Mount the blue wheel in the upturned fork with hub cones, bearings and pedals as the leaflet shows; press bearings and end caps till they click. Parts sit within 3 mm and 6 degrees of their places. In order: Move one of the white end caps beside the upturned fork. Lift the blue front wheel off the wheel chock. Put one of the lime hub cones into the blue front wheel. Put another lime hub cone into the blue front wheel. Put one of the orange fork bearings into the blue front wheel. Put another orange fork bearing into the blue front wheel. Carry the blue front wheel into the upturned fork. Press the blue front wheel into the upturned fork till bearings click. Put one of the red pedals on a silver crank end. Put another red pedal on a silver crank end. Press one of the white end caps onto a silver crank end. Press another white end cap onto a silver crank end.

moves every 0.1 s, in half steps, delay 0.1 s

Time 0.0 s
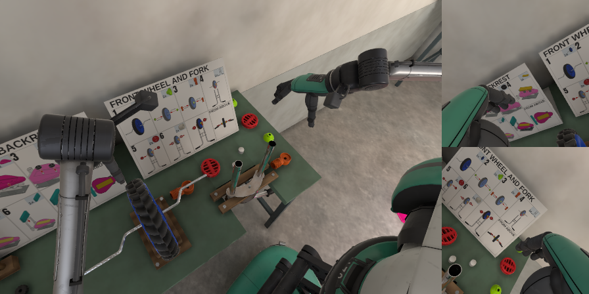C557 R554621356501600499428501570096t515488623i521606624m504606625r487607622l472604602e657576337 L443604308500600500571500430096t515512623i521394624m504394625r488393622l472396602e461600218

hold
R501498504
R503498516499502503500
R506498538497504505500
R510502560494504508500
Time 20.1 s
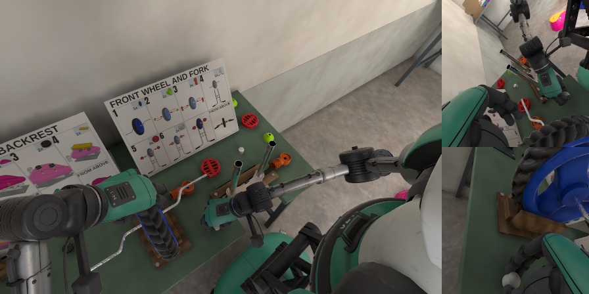C557 R503691297501600500400501493012t515532624i523558625m507561625r490543556l478542551e606646330 L464617287491599514417500445036t515479624i524427625m506428625r490460566l478460560e464606198

Rt502513496i499494498m499492497
hold
hold
hold
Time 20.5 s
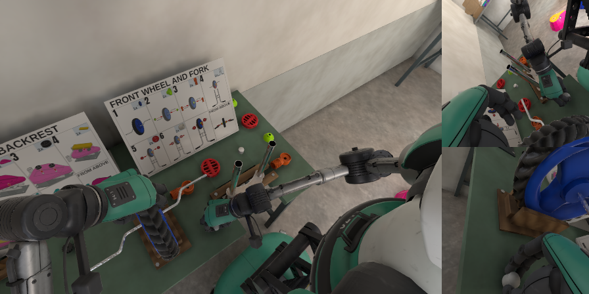C557 R503692297500600500400500493013t515532624i524558625m506561625r490543556l478542551e606647330 L464617287491599514417500445036t515479624i524427625m506428625r490460566l478460560e464606198

hold
R501500502
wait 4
R500502500
R500504500
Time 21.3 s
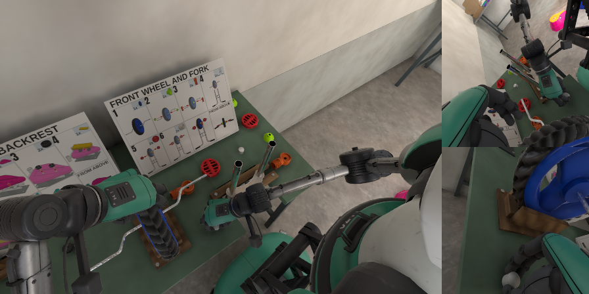C557 R503692297500600500400500493013t516532624i524559625m506561625r490543556l478542551e606647330 L464617287491599514417500445036t515479624i524427625m506428625r490460566l478460560e464606198

R500508500
R500508500
R500508500
R500510500
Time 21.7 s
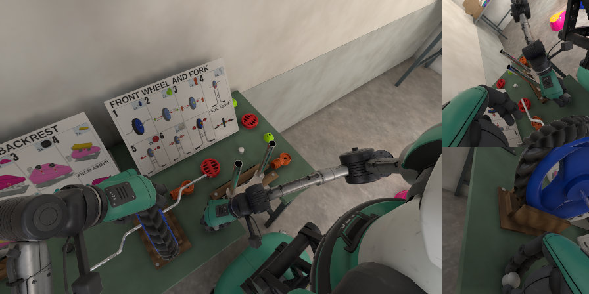C557 R503693297500600500400500493013t516532624i524558625m506560625r490543556l478542551e606647330 L464617287491599514417500445036t515479624i524427625m506428625r490460566l478460560e464606198

R500498500t500516495i498492497m500492496
Rt500517495i498491497
hold
hold
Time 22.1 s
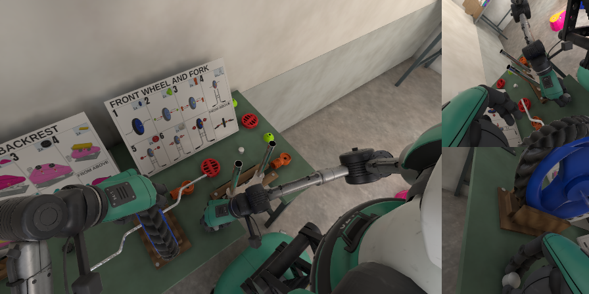C557 R502693297500600500400500493013t515531624i523558625m506560625r490543556l478542551e606647330 L464617287491599514417500445036t515479624i524427625m506428625r490460566l478460560e464606198

hold
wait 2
R500502500
R500504500
R500506500
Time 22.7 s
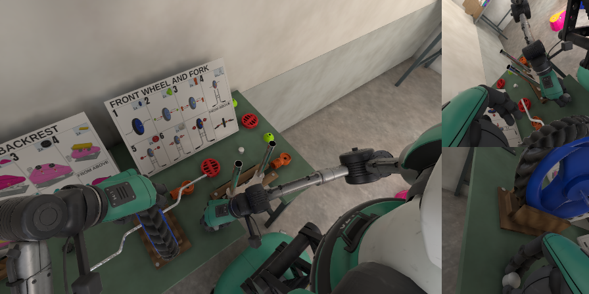C557 R502693297500600500400500493013t515531624i523558625m506560625r490543556l478542551e606647330 L464617287491599514417500445036t515479624i524427625m506428625r490460566l478460560e464606198

R500500500t501518494
Rt501520494m500491497
Rt501520493
hold
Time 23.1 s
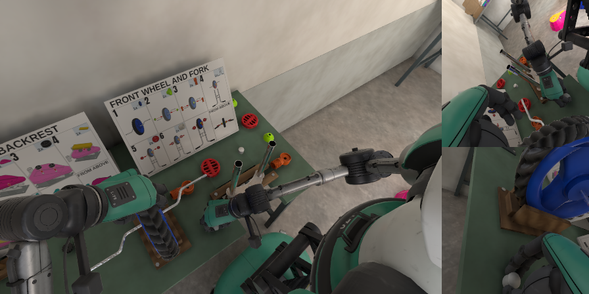C557 R502693297500600500400500493013t515531624i523558625m506560625r490543556l478542551e606647330 L464617287491599514417500445036t515479624i524427625m506428625r490460566l478460560e464606198

hold
hold
R503500501t501515495i499492497m500492496
Rt500506499i499497499m500497499
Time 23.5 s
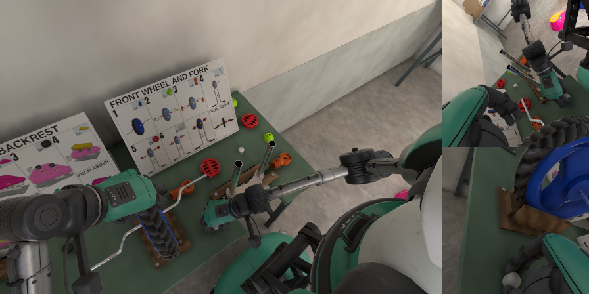C557 R502693297500600500400500493012t515532624i523558625m506561625r490543556l478542551e606647330 L464617287491599514417500445036t515479624i524427625m506428625r490460566l478460560e464606198

Rt500499500i500501500m500501500
Rt500499500
Rt500499500i500502500m500502500
R500498500t500498500i500502500m500502500
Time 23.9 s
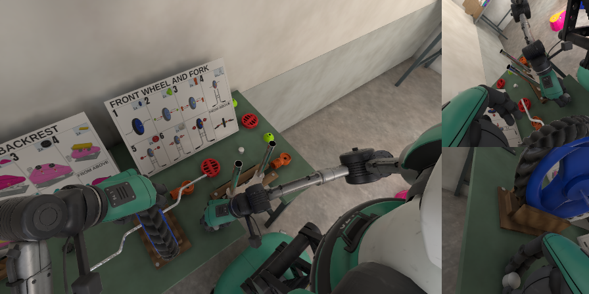C557 R503693297500600500400500493016t514530624i524559625m506562625r490543556l478542551e607647330 L464617287491599514417500445036t515479624i524427625m506428625r490460566l478460560e464606198

R500486500t500495500i500506500m500505500r500500501l500500501
R499472498t501489500i500514500m500511500r500498504l501498503
R499458498t501486500i500517500m500515500r500499503l500499503
R500450500i500514500m500512500r500498506l501498505
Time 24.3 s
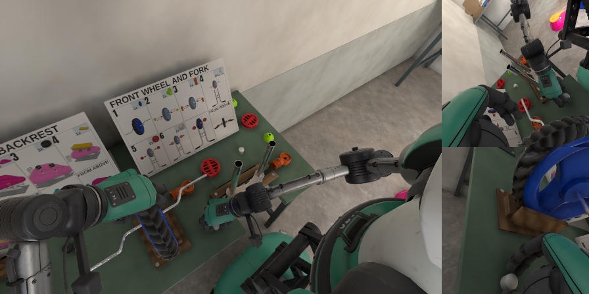C557 R503690297500600500400500493032t515522624i524569626m506570626r490542558l478541553e606646330 L464617287491599514417500445036t515479624i524427625m506428625r490460566l478460560e464606198

R498456501
R498470501r500500504l500500503
R499484498r500500502l500500502
Rr500500502l500500502
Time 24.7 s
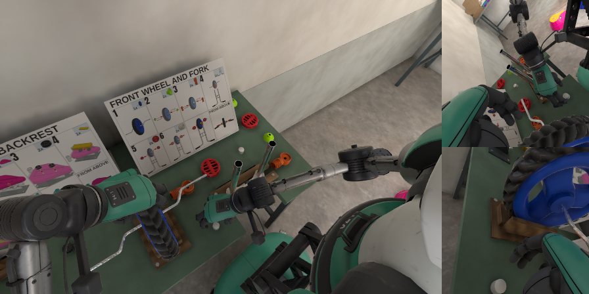C557 R503682297500600500400500493050t515514624i524579625m506579626r490541563l479540557e605646331 L464617287491599514417500445036t515479624i524427625m506428625r490460566l478460560e464606198

Rr500500502
Rr500500502
Rl501500501
Rr500499501 Lt500504500i500495501m500498500r500500501
Lt500514501i499485502m500489501r500502512l501502505
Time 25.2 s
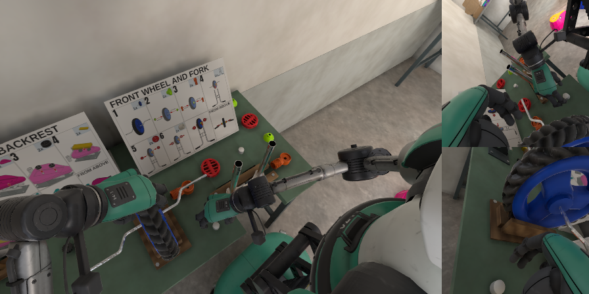C557 R503682297500600500400500493051t515514624i524579625m506579626r490541566l479539559e605646331 L464617287491599514417500445036t515479624i524427625m506428625r490460566l478460560e464606198

Lt500525501i498474501m499477502r499491538l501500526
Lt500529499i498474498m498474501r497456554l497477546
Lt500521497i498482497m498476499r498439543l492442540
Lr499447518l492437518
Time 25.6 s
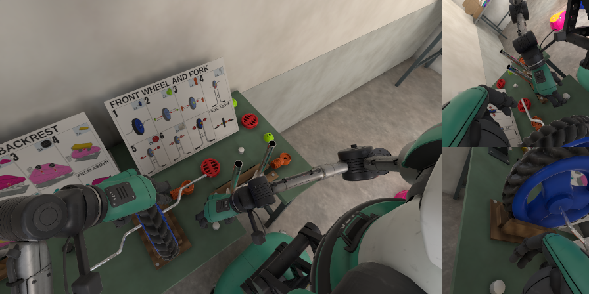C557 R503682297500600500400500493051t515514624i524579625m506579626r490540566l479539559e605646331 L464617287491599514417500445089t515506625i522400626m505404627r488439615l478453597e464606198

Lr500469500l496461499
Li500497499m500498499r500486498l500484494
Ll500493496
hold
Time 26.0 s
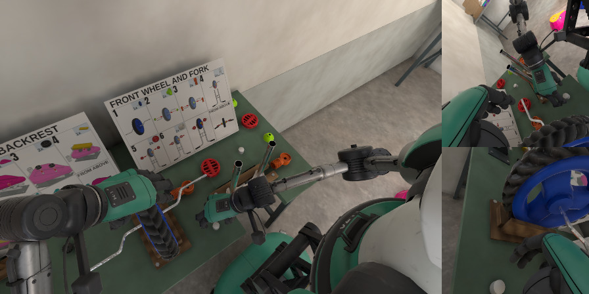C557 R503682297500600500400500493051t515514624i524579625m506579626r490540566l479539559e605646331 L464617287491599514417500445096t515512623i521395624m504394625r488393622l472398604e464606198

Rt500499500i500503500m500498499
Rt500492501i498510501m499485492
Rt500483501i495519501m499473477 Ll501501501
Rt500478499i494520499m500468462
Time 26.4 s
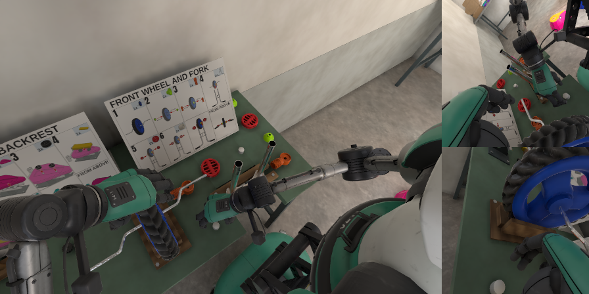C557 R503682297500600500400500493054t515510625i523586626m505570621r490540566l479539559e605646331 L464617287491599514417500445096t515512623i521394624m504394625r488393622l472395602e464606198

Rt500482498i493516497m501479459 Ll501500500
hold
Rt500495499m501499488 Ll500499500
Rm500500496
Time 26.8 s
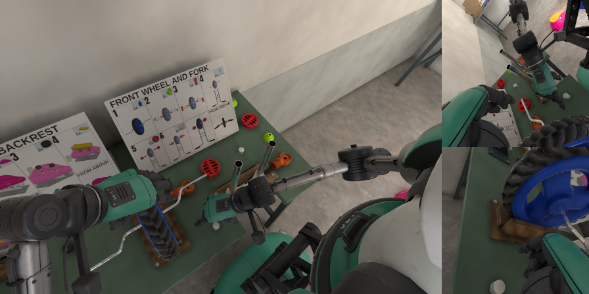C557 R503682297500600500400500493070t515489623i515605624m506544577r490540566l479539559e605646331 L464617287491599514417500445096t515512623i521394624m504394625r488393622l473397603e464606198

Rm500500498
hold
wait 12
R501476491496504501500t500507502i500489502 L499518503t500493501i500505501m500505500r500505500l500503502
R501448483492510503500t500513502i500484502 L497536505
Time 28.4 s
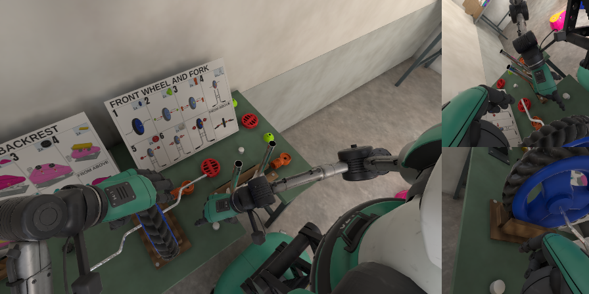C557 R503681297501600500400501494072t515488623i515606624m506544574r490540566l479539559e605646331 L464618287491599514417500445096t515512623i521394624m504394625r488393622l472396602e464606198

R502422480489514504500t500514501i500484501 L496540506t500494501i500505501m500505500
R506406487487516504500t500510500i500488500 L496534506t500495501m500501500r500504500l500503502
R511398503485520505500t500506500i500490500 L499522503t500499500i500502500m500503500
R514400523485522505500i500495500
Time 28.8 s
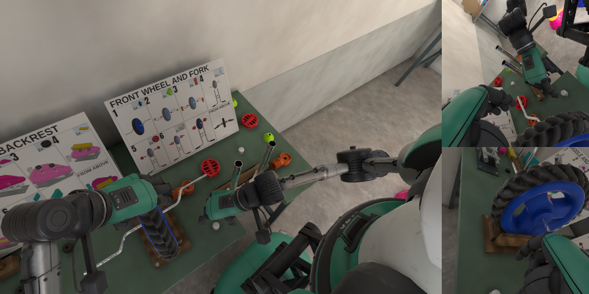C557 R503667294497600493400498503049t515501626i515588625m506544574r490540566l479539560e603646330 L463625288491599514417500445091t515505624i521400625m504399625r488398622l472399604e465608197

R518406542485522505500t500502498i500496500 Lt500501500
R522414558485522505500t500507499
R524424570487522506500t500501500i500496500
R526432578487524506500t500508500i501489499m500500498r500501498l500500498
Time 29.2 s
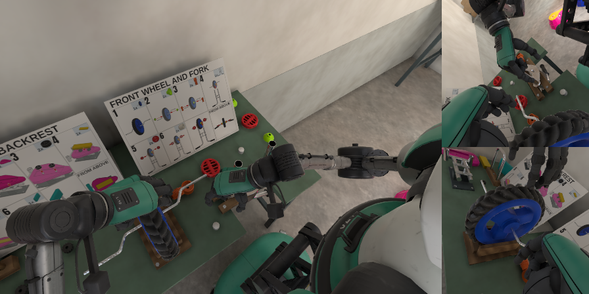C557 R507647301491598482402495519041t515506625i515582625m506544574r490540566l479539560e603645332 L463626288491599514417500445088t515505624i521402625m504401625r488401622l472401605e465608197

R527442586489524506500t500503500i500501500m500500499r500501500l500499500
R529450592490522508500m500500501
R530460595490522508500t500501500m500500501r500500501l500500501
R530468595490524508500i500502500
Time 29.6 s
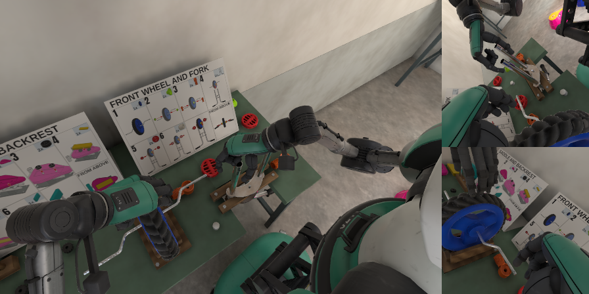C557 R512634319483596476407492536035t515512625i515579625m506544574r490541566l479539559e608643337 L463626288491599514417500445088t515505624i521402625m504401625r488401622l472401605e465608197

R531476597492524507500
R529482600494522506500
R530488602494522506500
R532494601494524506500
